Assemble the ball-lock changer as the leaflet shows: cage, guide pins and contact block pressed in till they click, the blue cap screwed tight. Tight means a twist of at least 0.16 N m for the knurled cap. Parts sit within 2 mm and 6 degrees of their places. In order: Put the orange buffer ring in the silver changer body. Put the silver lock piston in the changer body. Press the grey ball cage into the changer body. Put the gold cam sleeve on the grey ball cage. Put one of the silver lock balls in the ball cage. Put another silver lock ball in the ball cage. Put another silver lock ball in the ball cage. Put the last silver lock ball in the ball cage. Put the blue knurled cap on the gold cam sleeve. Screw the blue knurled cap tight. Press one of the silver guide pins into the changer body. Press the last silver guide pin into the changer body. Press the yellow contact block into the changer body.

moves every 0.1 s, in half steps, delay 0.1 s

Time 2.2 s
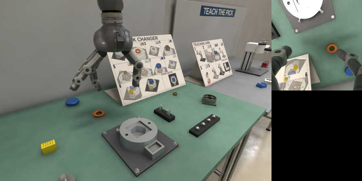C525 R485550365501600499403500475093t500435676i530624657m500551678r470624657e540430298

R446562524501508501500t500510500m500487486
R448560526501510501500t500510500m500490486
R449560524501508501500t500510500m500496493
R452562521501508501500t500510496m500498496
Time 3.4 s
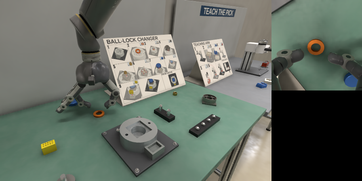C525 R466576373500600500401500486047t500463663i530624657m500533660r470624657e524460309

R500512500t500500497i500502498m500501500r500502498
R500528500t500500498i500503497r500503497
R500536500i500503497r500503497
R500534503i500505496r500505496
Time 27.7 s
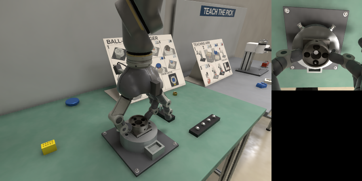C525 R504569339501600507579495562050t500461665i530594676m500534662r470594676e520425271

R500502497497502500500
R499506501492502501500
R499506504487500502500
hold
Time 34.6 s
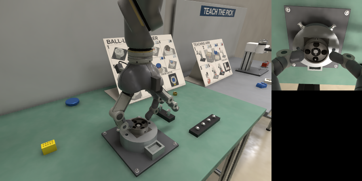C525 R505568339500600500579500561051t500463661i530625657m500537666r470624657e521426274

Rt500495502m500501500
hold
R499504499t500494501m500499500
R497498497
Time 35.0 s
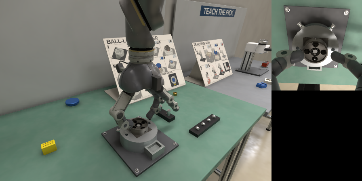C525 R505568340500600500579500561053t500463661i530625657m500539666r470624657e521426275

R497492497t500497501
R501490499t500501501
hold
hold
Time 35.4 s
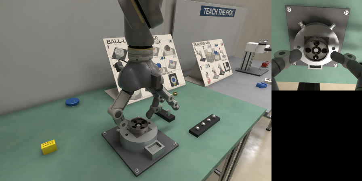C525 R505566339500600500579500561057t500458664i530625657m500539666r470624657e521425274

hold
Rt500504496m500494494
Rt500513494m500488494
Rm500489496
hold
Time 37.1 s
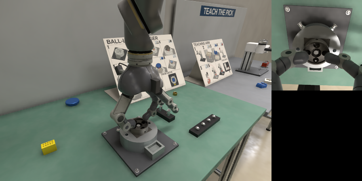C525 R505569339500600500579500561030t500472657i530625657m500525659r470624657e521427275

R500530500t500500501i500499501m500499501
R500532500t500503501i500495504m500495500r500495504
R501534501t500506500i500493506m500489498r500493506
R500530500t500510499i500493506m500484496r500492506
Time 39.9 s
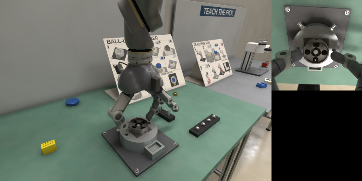C525 R505568339500600500579500561056t500459664i530624657m500539666r470624657e521426275

hold
hold
Rt500502498m500496494
Rt500512494m500488494
R501498499m500488495
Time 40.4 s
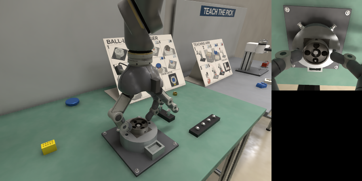C525 R505569339500600500579500561052t500460662i530624657m500536663r470624657e521426275

Rt500504499m500501500
Rt500498503i500498502m500498499r500498502
Rt500500502i500495504m500496498r500496503
Rt500502501i500493506m500494497
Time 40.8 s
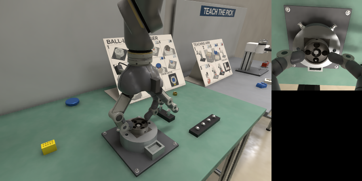C525 R504569339500600500579500561046t500464661i530624658m500533662r470624658e521426275

Rt500503499i500493506m500494496r500496503
Rt500506496i500495504m500491496r500494504
Rt500507494i500496503r500494505
Ri500497502m500490496r500495504
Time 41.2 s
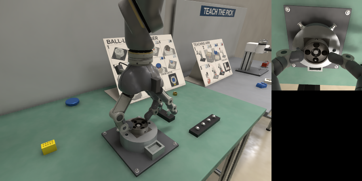C525 R505569339500600500579500561046t500463661i530616664m500532661r470617663e521426275

Rt500508495i500497502m500489496r500496503
R500496500t500509495i500497502
Rt500510495i500497502m500488496r500497502
hold
Rt500511495i500497502m500486495r500497502
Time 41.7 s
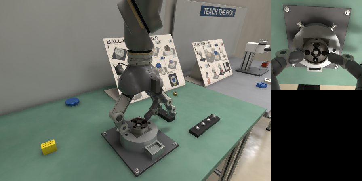C525 R505569339500600500579500561046t500462660i530612667m500532660r470612667e521426275

hold
Rt500509497m500489496
Rt500503499i500501500m500496499r500501500
Rt500499501i500502499m500501500r500502499
Rt500498502i500501499m500502500r500501499
Rt500496506m500504502
Rt500497504i500505496m500506505r500505496
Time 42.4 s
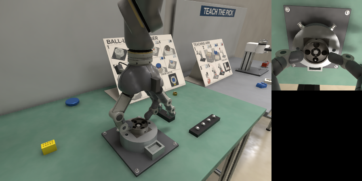C525 R505568339500600500579500561048t500462661i530611668m500533661r470611668e521426275

Rt500500501i500510493r500509493
Rt500501498i500511492r500510492
Ri500508494r500508493
Rm500499500r500506496
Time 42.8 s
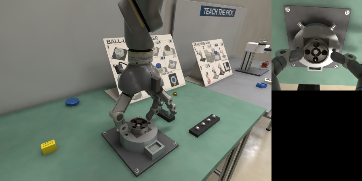C525 R505568339500600500579500561056t500460664i530620661m500539665r470618662e521426275

Rt500500499i500502498
Rr500502499
Ri500503497
R500496500t500502498i500503497m500496495
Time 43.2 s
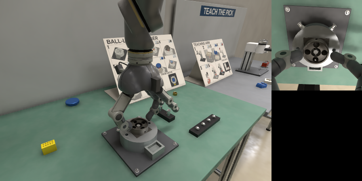C525 R505568339500600500579500561055t500460663i530622659m500538666r470625657e521426275

R504482504t500512495m500488494
R509470514m500489496
R525474541500502500500i500503497m500490499
R541486568500504500500
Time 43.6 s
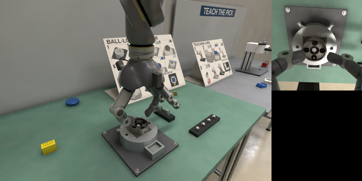C525 R506565340500600500579500561037t500468659i530622660m500529660r470625657e522424274

R550496585500504500500t500502500m500496500
R556498590500504500500t500504500m500499499
R556498590500506500500t500506499i500502498m500496497r500498501
R555500592500506500500t500499500i500504497m500498499r500499500
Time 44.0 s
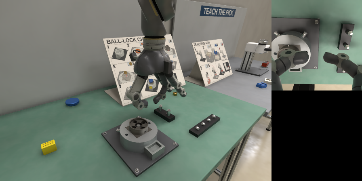C525 R516563358500600500581500559027t500473657i530621660m500523660r470625657e526428284

R555500592500506500500t500502499i500502498m500493498r500498502
R556500590501506501500t500500501i500504496m500502502r500502498
R556500590501506501500
R555500592503506500500
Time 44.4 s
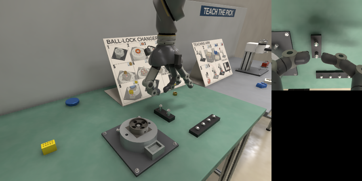C525 R528563379500600499584500555020t500475657i530623659m500519658r470624657e531436298

R555500592503506500500
R554500590501506501500r500503497
R555504589500506500500r500503497
R553514587501506499500r500503497
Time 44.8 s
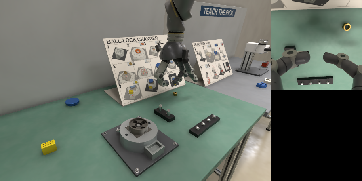C525 R540563399500600500586500551024t500475658i530625657m500523660r470619662e538448312

R544536574503506500500r500503497
R533554556r500503497
R519556533501502501500
R506544511
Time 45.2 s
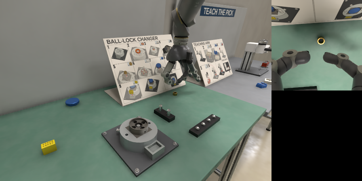C525 R550570415501600499588500548024t500475658i530625657m500523660r470617664e547465324

R499522501
R500506500r500506495
hold
hold
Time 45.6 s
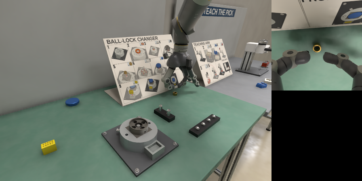C525 R551576417500600500588500547024t500475658i530625657m500523660r470616664e548470326

R500512503r500505496
R502526504r500505496
R503530503r500505496
R501522501501502501500r500504496
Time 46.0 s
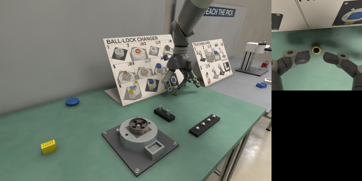C525 R551579417500600500588500547024t500475658i530625657m500523660r470621661e549472326

R499512499
R499508499r500503497
R500504500
hold
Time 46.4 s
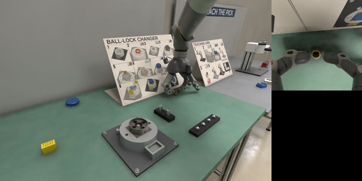C525 R551582417500600500588500547024t500475658i530625657m500523660r470621660e549474327

Rr500504496
hold
Rt500504500m500495500r500503497
Rt500505500
Rm500495500r500503497
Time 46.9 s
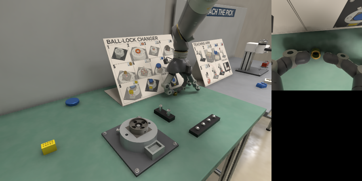C525 R551583417500600500588500547023t500476658i530625657m500522660r470622660e549474327

Rt500504500m500495500
Rt500503500m500495500
Rt500499500m500498500
Rt500501498i500498502m500496497r500503497
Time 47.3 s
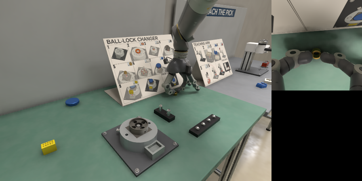C525 R552582418500600500588500547013t500480659i530625657m500517661r470621660e549474327

Rt500504497i500494505m500492495r500499501
R500498500500498500500t500507496i500493506m500489494r500495504
R500482500i500492506r500493506
R500462497500496500500t500508496i500492506m500488495r500492506
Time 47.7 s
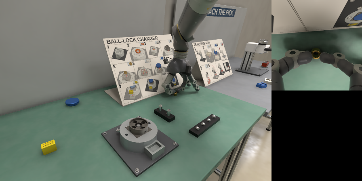C525 R551582417500600500588500547013t500479658i530620661m500516660r470618663e549474327

R494438489501490501500i500492506r500493505
R486424480501486501500i500492505
R473428458503482500500i500492505r500499501
R462444437503478500500i500492505m500489493e464412447
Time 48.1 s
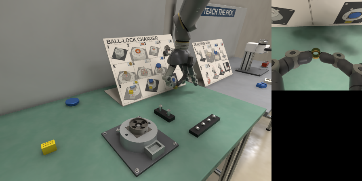C525 R550570415499600502585500553013t500479658i530611668m500515661r470607671e548463323

R453464423501476501500i500492505e464422444
R450484418500474503500i500492504
R448498414500472503500i500493503
R448500414501472501500i500494503m500489494
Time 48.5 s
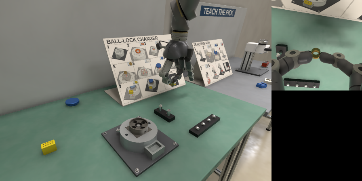C525 R540562399497600504574500568013t500479658i530601674m500515660r470608670e541444311

R448500414501472501500
R448500414500472503500
R450500415500472503500
R450500415500472503500
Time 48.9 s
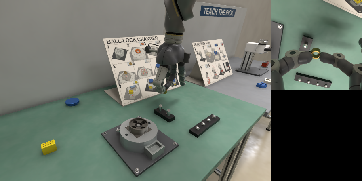C525 R529562380494600505557499582013t500479658i530595676m500515660r470608670e538432299

R447500415500472503500
R448500417500474503500
R450500415500476503500
R450500415499478501500
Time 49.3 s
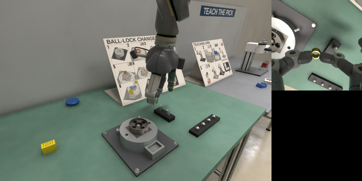C525 R517562361491599505538499592013t500479658i530595676m500515660r470608670e538423289

R453502421499480501500
R458506430499484501500
R469512451499490501500
R481514470499494501500
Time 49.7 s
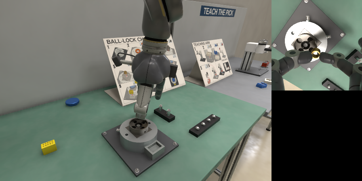C525 R507563343489599504524499597013t500479658i530595676m500515660r470608670e537419281

R491510486
R498504496
R500500500499500501500
hold
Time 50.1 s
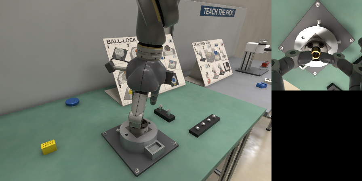C525 R504565339488599503521500598013t500479658i530595676m500515660r470608670e536419281

hold
R501504499
R503508500500500503500
R501510501
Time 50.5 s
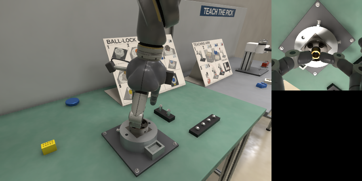C525 R504565339488599502521500598013t500479658i530595676m500515660r470608670e537419281

R501508501
R500506500
R500506500
R501504499
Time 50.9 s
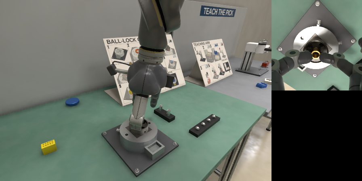C525 R505567339487599502521500598013t500479658i530595676m500515660r470608670e537420283

R503504500
R501506499
R500506500
R500504500
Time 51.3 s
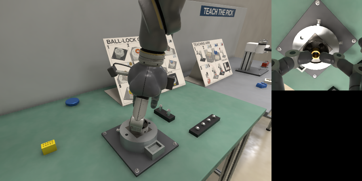C525 R505568339487599502521500598013t500479658i530595676m500515660r470608670e537420284

hold
hold
Rt500507496m500492496
Rt500502499m500497499
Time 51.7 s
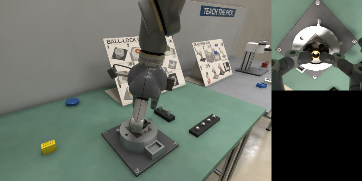C525 R505569339487599502521500598013t500479658i530595676m500515660r470608670e537421284

Rt500499500m500501500
Rt500497500m500502500
Rm500503500
Rt500499500i500511494m500503500r500506496
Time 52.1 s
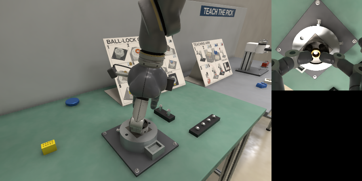C525 R505569339487599502521500598014t500479658i530595676m500516660r470608670e537421284

Rt500501500i500517491r500509494
Ri500520488r500512491
Ri500516489r500510491
Ri500512490r500508493
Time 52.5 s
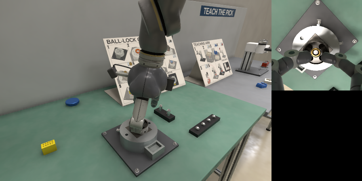C525 R505569339487599502521500598017t500478658i530611668m500519661r470616665e537421284

Ri500509493r500505496
R503498500r500505496
R511488502499498499500i500503498r500505496
R527478505500496497500
